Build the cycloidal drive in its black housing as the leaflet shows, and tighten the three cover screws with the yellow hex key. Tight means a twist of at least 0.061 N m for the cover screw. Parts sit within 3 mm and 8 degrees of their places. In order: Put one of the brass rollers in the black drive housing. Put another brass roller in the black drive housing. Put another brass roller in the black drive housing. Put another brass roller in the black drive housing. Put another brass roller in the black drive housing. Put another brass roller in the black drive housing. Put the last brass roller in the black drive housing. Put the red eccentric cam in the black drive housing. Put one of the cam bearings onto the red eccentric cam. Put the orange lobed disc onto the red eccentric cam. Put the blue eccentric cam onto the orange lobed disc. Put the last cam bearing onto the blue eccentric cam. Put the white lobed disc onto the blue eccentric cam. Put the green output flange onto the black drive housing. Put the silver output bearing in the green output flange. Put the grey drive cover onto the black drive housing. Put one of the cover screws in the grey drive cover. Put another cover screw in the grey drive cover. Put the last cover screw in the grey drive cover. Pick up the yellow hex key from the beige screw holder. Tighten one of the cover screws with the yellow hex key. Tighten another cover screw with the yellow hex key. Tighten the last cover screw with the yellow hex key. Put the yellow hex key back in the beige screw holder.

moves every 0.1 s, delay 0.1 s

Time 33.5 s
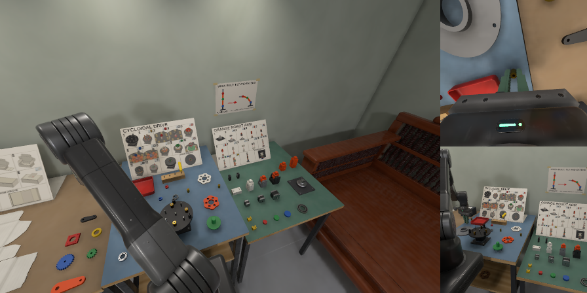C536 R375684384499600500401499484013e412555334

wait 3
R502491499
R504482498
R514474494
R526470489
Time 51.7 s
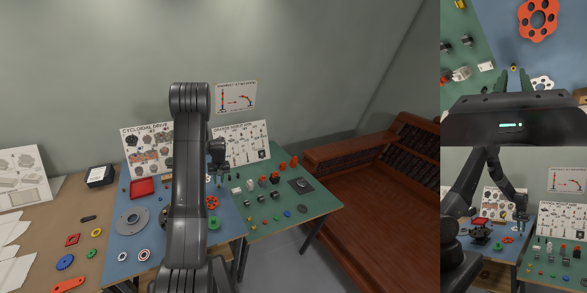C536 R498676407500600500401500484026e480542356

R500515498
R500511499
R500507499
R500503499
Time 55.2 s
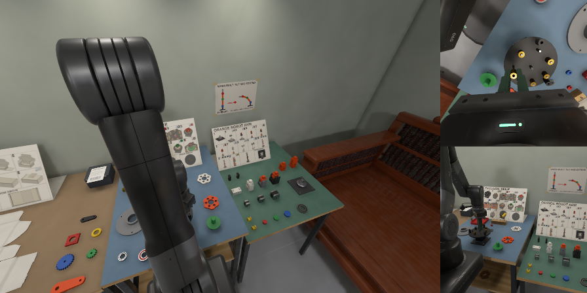C536 R461657348499600500410499544013e465516307

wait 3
R500500501
R500501501
hold
hold
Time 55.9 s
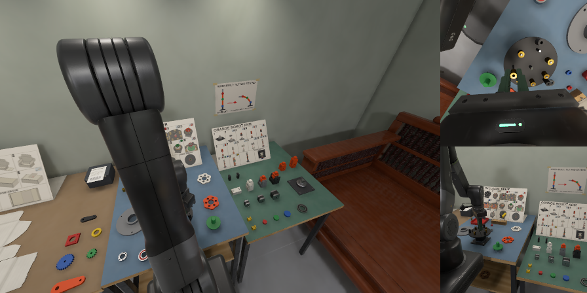C536 R461658348499600500410499544013e465516308

hold
R501501499
R501503499501500499500
R500504499
R500505499500501500500
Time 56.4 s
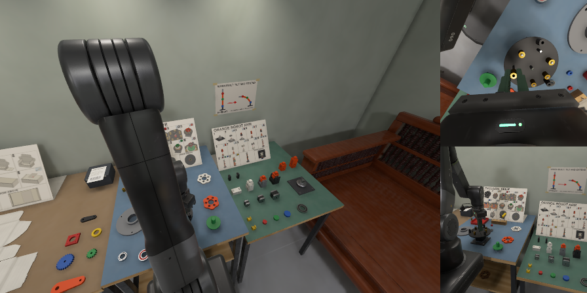C536 R461659348499600501410499544013e464516308

R500505500
R500505500500500500500
R500505500
R500505499
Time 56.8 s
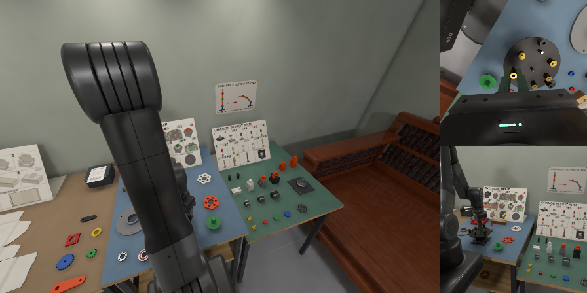C536 R461661348500600500410499544013e463517311

R501504499
R501504499
R501505500
R501505499
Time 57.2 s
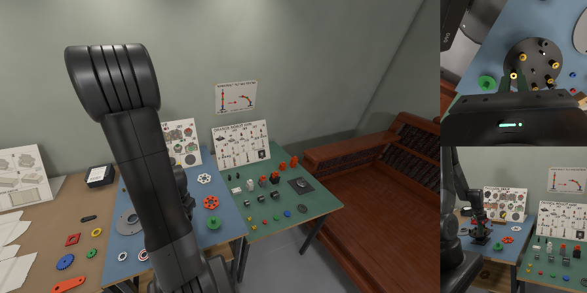C536 R461663348500600501410499544013e461518313

R501505499
R501505499
R501504499
hold
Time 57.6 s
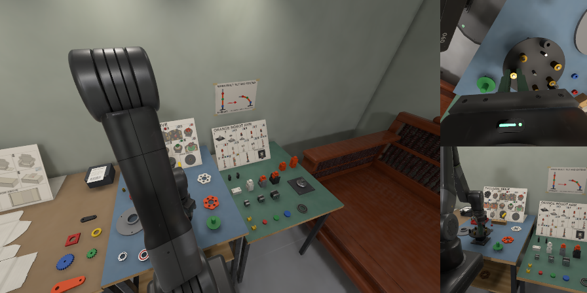C536 R461665348500600501410499544013e460519316

hold
R501501499500500500513
hold
hold
hold
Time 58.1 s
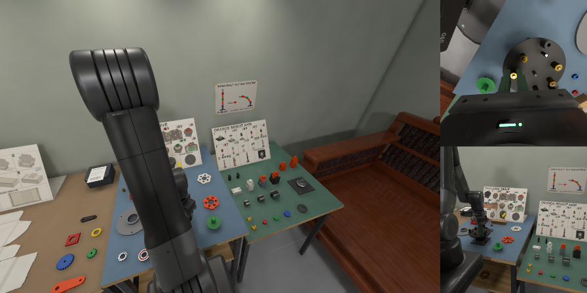C536 R461666348499600501410499544015e460520317

hold
R500499500
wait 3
R500492500
R498484501
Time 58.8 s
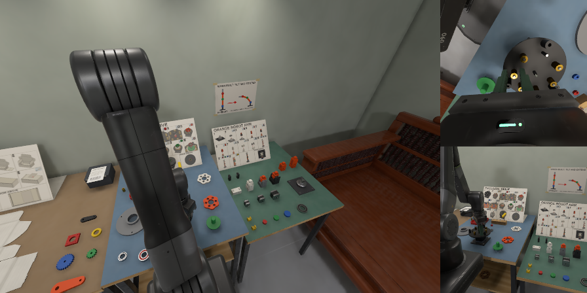C536 R461666348500600501410499544026e460520317

R492478504500501500500
R482478510500502500500
R469486518500503500500
R458497524500503500500
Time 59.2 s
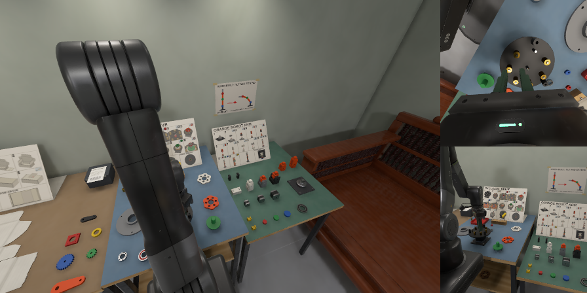C536 R457657350500600501411499545026e463516308

R454502526499503500500
R453503526500504500500
R453504526500504500500
R454506526500503501500
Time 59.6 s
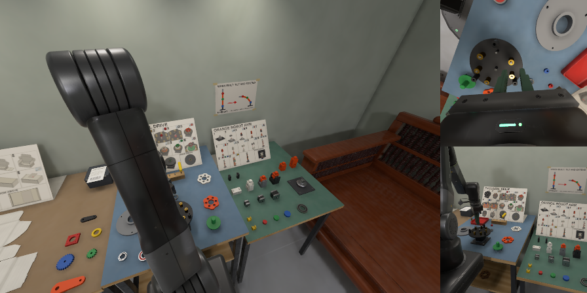C536 R439657361500600500413500550026e454520314

R454507527500503501500
R454508527500504501500
R454508526500504500500
R455507526500504500500
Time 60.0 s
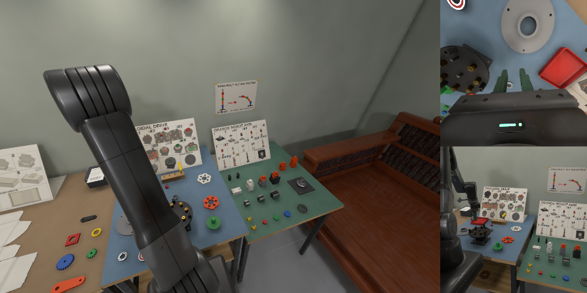C536 R418660373500600500416500554026e442528323

R455507526501504501500
R455507526501503501500
R454507525500503501500
R454507526500504501500
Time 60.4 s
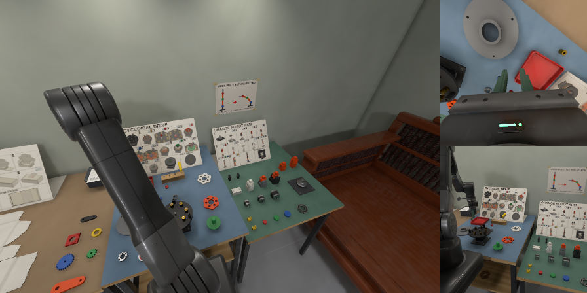C536 R399664385500600500419500559026e430537330

R455508526500504500500
R456509525500503500500
R461512522501503501500
R469516518501503501500
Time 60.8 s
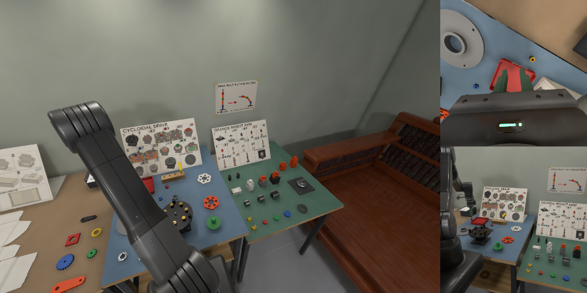C536 R379668396501600499423501563026e419551337

R481517511
R493514504
R499507500
hold
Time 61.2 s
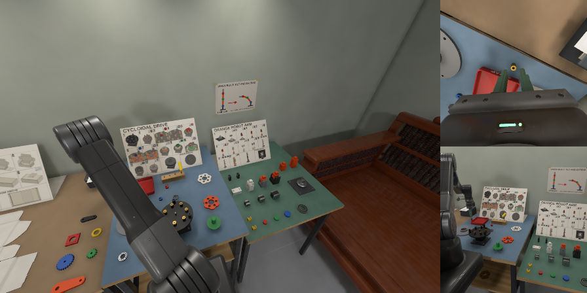C536 R369675402501600500424501565026e413561341

hold
R502499500
hold
hold
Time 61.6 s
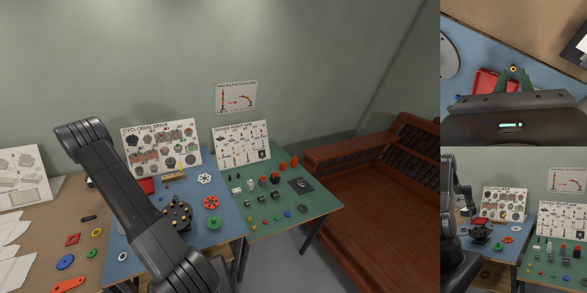C536 R369675402500600500424500565026e412561341

hold
R502498499
hold
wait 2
R501506499
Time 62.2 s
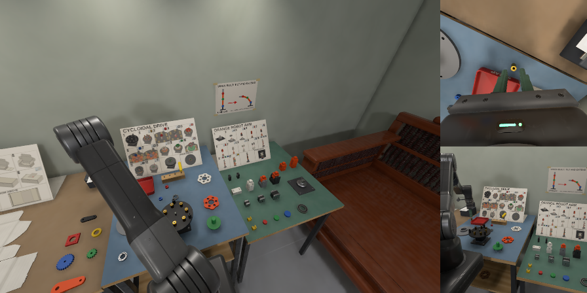C536 R370675402500600500424500565026e413561341

R501512499
R501515499
R501514500
R501511499500501500500
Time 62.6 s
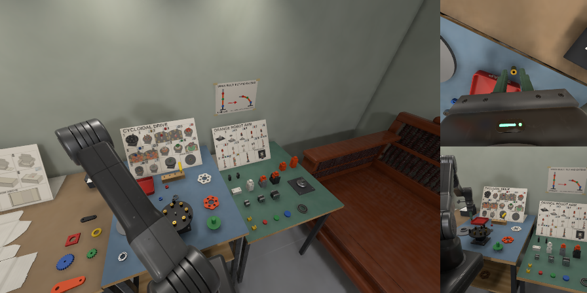C536 R370680402500600500424500565026e411563342

R501507499
R501503499
hold
R501499500
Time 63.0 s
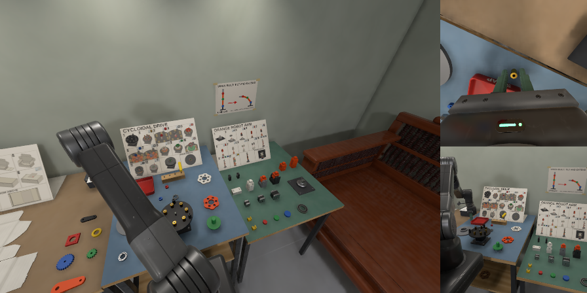C536 R370684401500600500425500566026e410565343

hold
R501499500500500501474
hold
R501499499500500500500
R501499499
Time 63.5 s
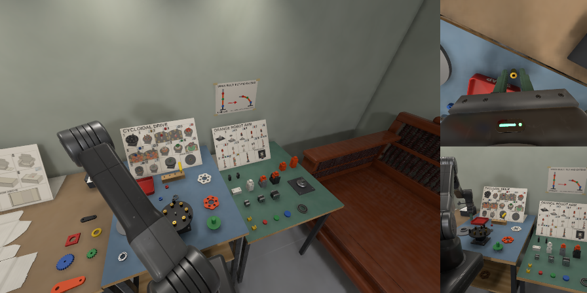C536 R370684402500600500425500566025e410565343

hold
hold
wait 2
R502491499
R504483498
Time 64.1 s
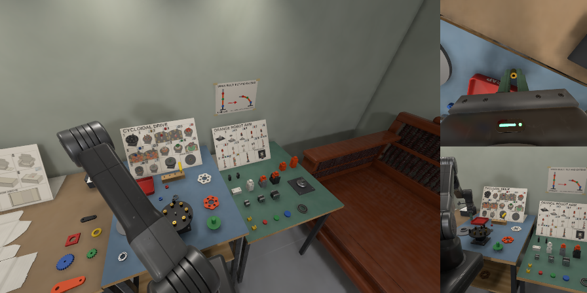C536 R370683401500600500425500566013e410565343

R512475492500499500500
R521472485500498500500
R531474477500498500500
R539481471500498500500
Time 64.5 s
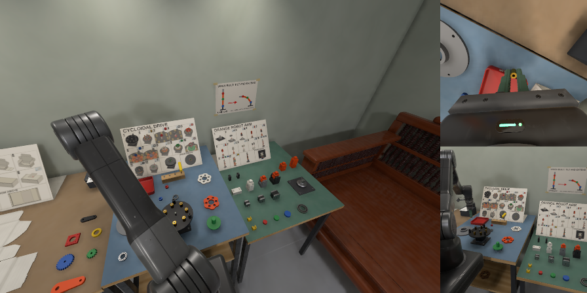C536 R376673397500600500424500565013e415556339

R542486469500497500500
R543487469499497500500
R543487470499497499500
R543486470500497499500
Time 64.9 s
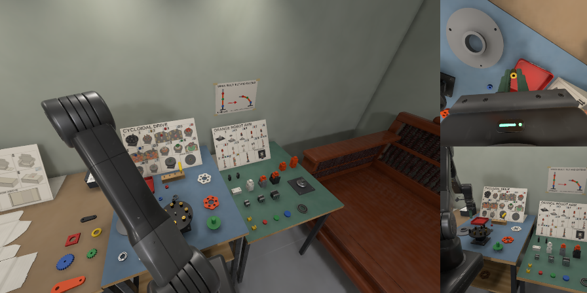C536 R393667384499600500421500561013e425541331

R543486469500497500500
R543487469500497500500
R542487469500497500500
R542487469499497499500
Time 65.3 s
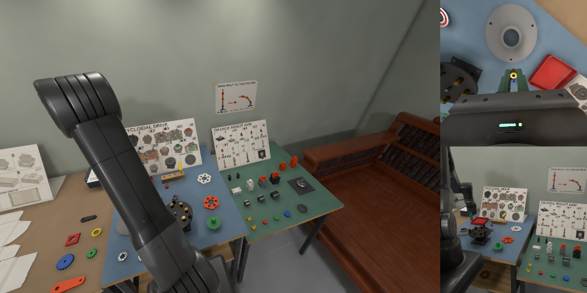C536 R411661371499600500418499558013e437530322

R543487469499498499500
R542487469500498500500
R542487469500497500500
R541488470500497499500
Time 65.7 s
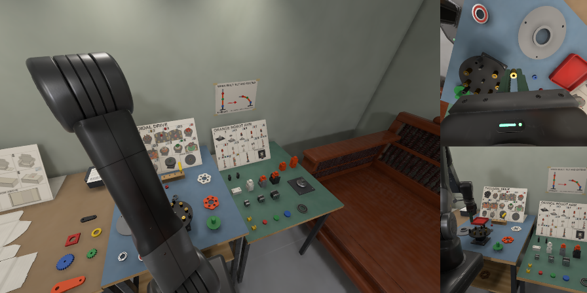C536 R429656357499600500416499555013e449521312

R536495474500498499500
R528502479499498500500
R517509488
R508511495
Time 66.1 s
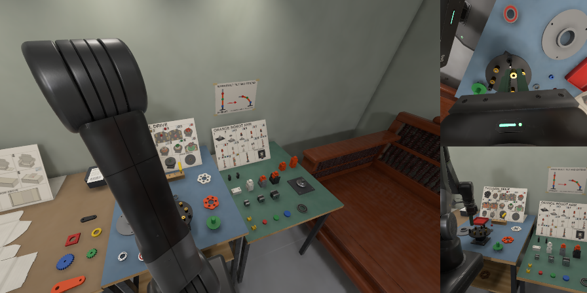C536 R443655347499600500414500552013e459516304

R502508498
hold
hold
hold
hold
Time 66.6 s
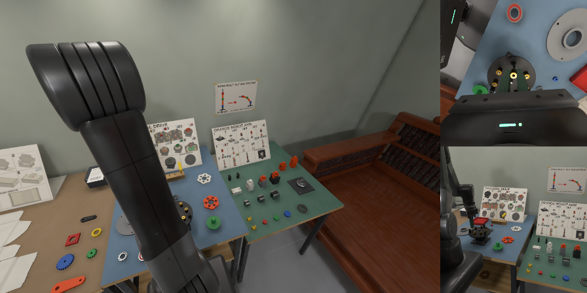C536 R444658346500600499414500552013e457517306

hold
R499500500
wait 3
R500501500501500500500
R500503499
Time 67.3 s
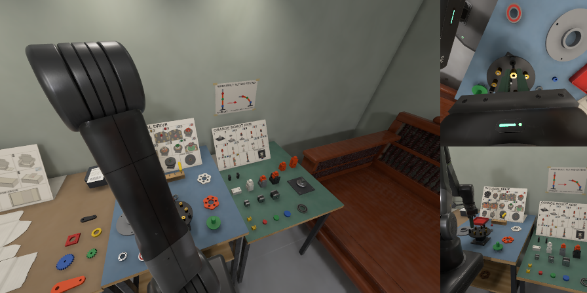C536 R443658346500600500414500552013e457517306

R500505499
R500505499
R501505500
R501505500
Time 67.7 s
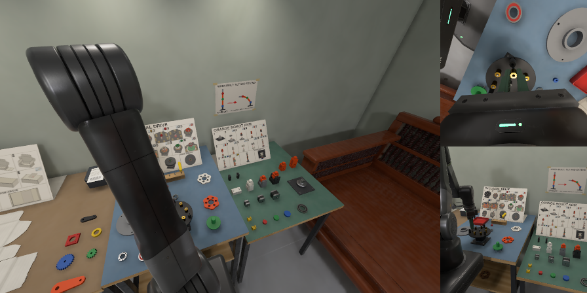C536 R443660346500600500414500551013e456518307

R500505500
R500505499
R500505499
R500505499
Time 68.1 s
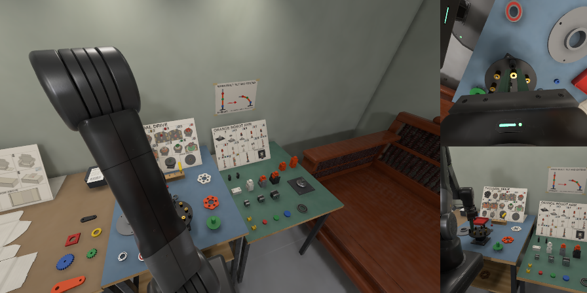C536 R443662346500600500414500552013e454519310

R500505499
R500505499
R500505499
R500505499
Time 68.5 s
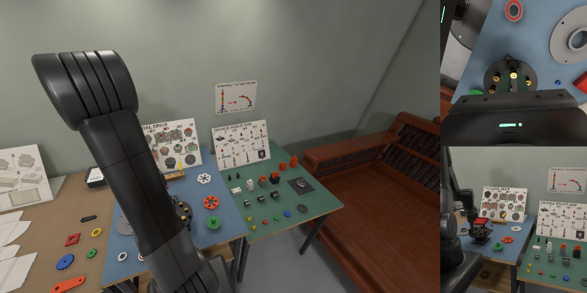C536 R443664346500600500414500552013e452520312

R500504499
hold
hold
R500500499
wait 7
R500500499500500500513
hold
hold
hold
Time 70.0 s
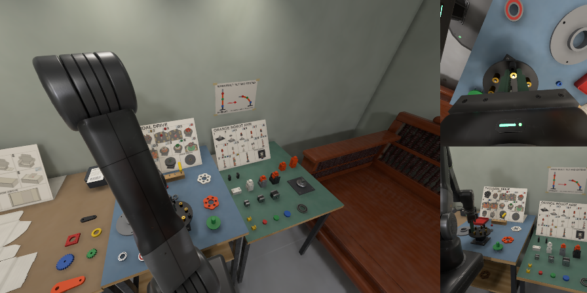C536 R443666346500600500414500551013e450521313

hold
hold
R501499500
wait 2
R500499500500500500510
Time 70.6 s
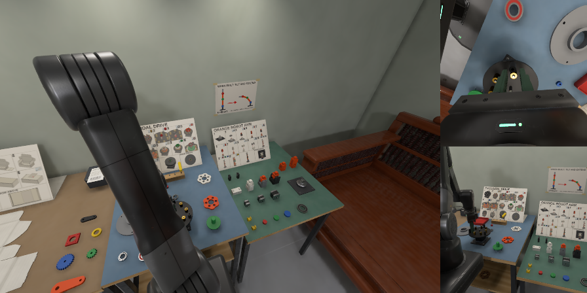C536 R443665346500600500414500552026e451521313

R500494500
R500487501500499500500
R498479507500497500500
R495477516500493500500
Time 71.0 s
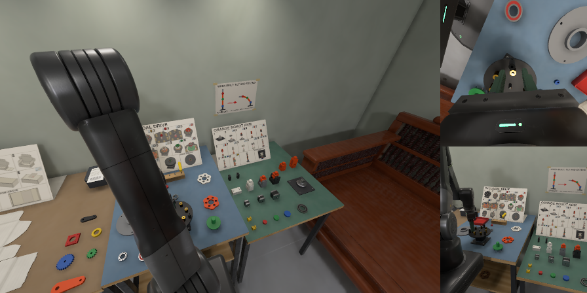C536 R443662347500600500414500550036e453519311

R491485531500487500500
R488495543500482500500
R486501549500480500500
R485503549500480500500
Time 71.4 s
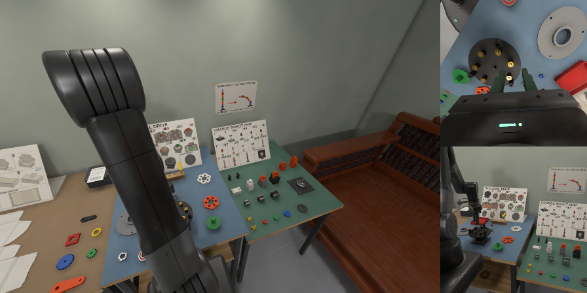C536 R439656361500600500405500531036e455519312

R486507548500480500500
R486511547501480500500
R487516546501480500500
R487519545500481500500
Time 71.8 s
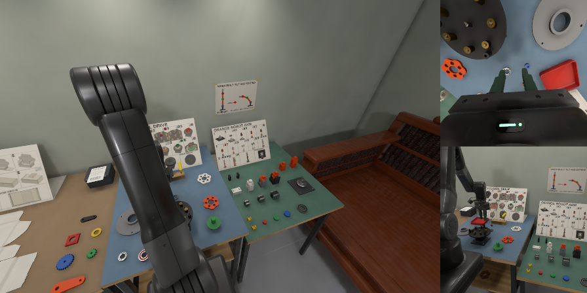C536 R433660382500600500400500501036e449527326

R487520544500481500500
R487520543501482500500
R489523536501484500500
R492525528501488500500
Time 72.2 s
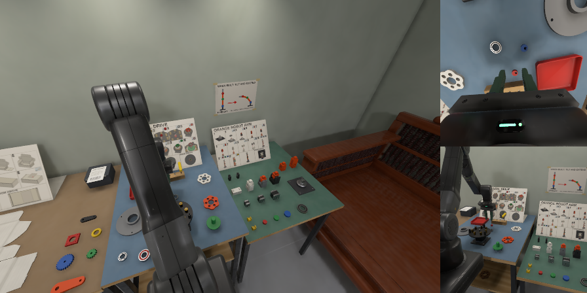C536 R427670401500600499404500474036e443539342

R496521516501493501500
R498514506
R500506500
hold
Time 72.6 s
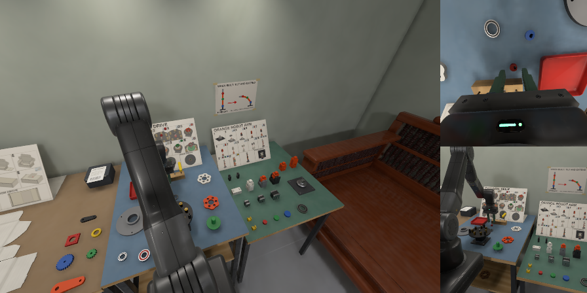C536 R425678407500600500406500465036e440547350

hold
hold
R501505499500500499500
R501510499
